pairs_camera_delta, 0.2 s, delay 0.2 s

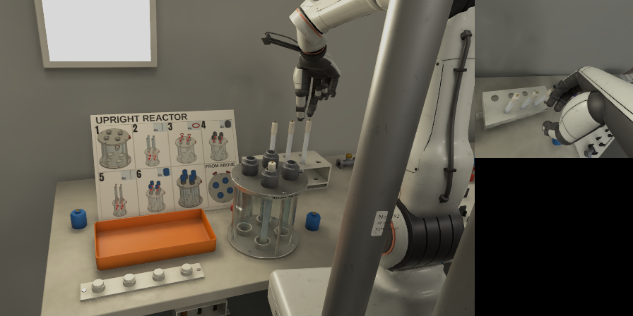R 192 -134 1123, -7 91 41, 43 -35 84, 32, tips 21 40 176, 34 93 177, 9 94 178, -14 57 94, -31 56 84. Base. Camera 642, 7 -90 -42

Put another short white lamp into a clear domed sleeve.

position x=+35 y=-28 z=+76 rotation rx=+1.0 ry=-2.3 rz=-0.8 grip=+1 thumb thumb_x=+0 thumb_y=+0 thumb_z=+0 index index_x=+0 index_y=+0 index_z=+0 middle middle_x=+1 middle_y=+1 middle_z=+0 ring ring_x=+0 ring_y=+0 ring_z=+0 little little_x=+1 little_y=+0 little_z=+0 | base forward=+0 left=+0 turn_left=+0.0
